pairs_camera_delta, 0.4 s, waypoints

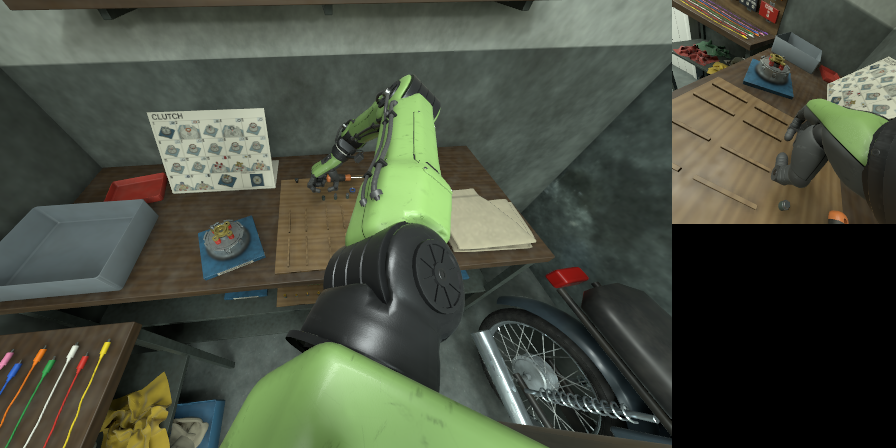R -42 -112 796, 0 73 69, -99 9 -9, 12, tips 18 27 106, 18 66 108, 6 44 74, -10 40 66. Base. Head -66 52. Camera 659, 0 -61 -79

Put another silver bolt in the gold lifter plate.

position x=+16 y=-6 z=+39 rotation rx=-1.6 ry=+16.2 rz=+18.8 grip=-1 thumb thumb_x=+0 thumb_y=+0 thumb_z=+0 index index_x=+0 index_y=+0 index_z=+0 middle middle_x=+0 middle_y=+0 middle_z=+0 ring ring_x=+0 ring_y=+0 ring_z=+0 | base forward=+0 left=+0 turn_left=+0.0
